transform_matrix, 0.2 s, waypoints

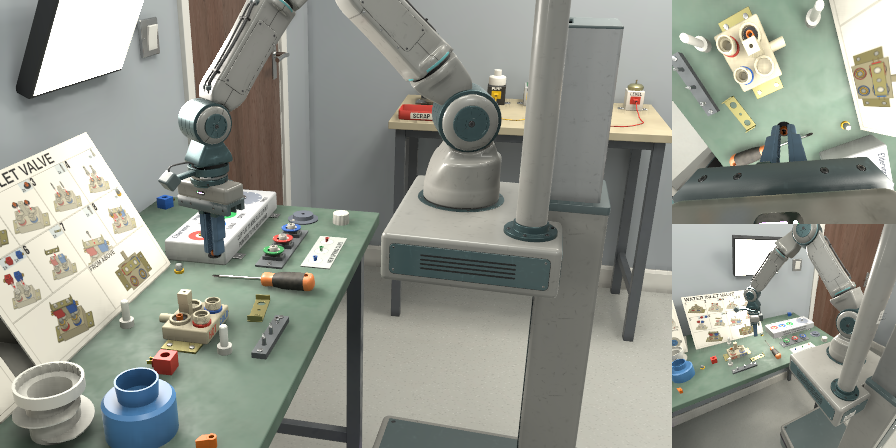R 457 274 101, 0 0 -100, 96 -27 0, 10. Base. Camera -77 1350 603, 26 -90 -36, -96 -28 0
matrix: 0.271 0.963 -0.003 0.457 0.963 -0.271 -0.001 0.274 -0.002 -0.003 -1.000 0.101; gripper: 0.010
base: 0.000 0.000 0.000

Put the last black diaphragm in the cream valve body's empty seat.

matrix: 0.117 0.993 -0.005 0.459 0.993 -0.117 0.007 0.326 0.006 -0.006 -1.000 0.104; gripper: 0.000
